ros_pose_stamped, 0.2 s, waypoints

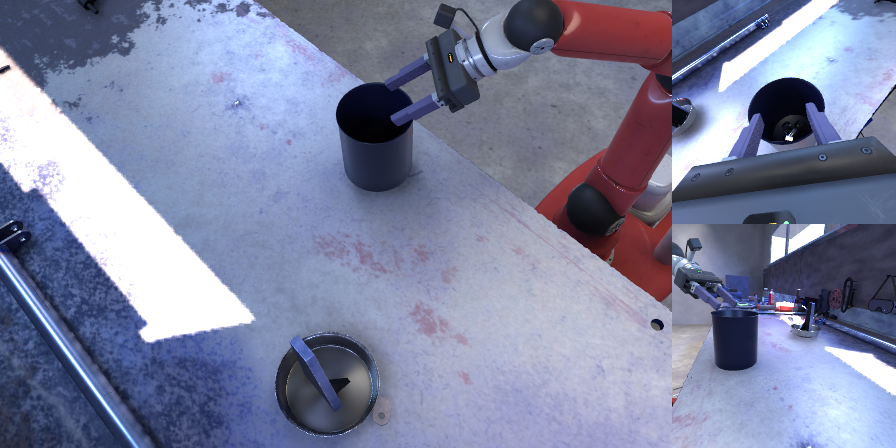R 388 -254 1046, 67 -52 -53, -61 -79 0, 60. Camera 851 208 1823, -28 -41 -87, -73 68 -9
pose: {position: {x: 0.3877, y: -0.2540, z: 1.0456}, orientation: {x: 0.828, y: -0.281, z: 0.459, w: 0.156}}
gripper: {position: 0.0599}

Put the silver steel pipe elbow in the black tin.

pose: {position: {x: 0.3618, y: -0.2334, z: 1.0727}, orientation: {x: 0.801, y: -0.272, z: 0.505, w: 0.173}}
gripper: {position: 0.0690}
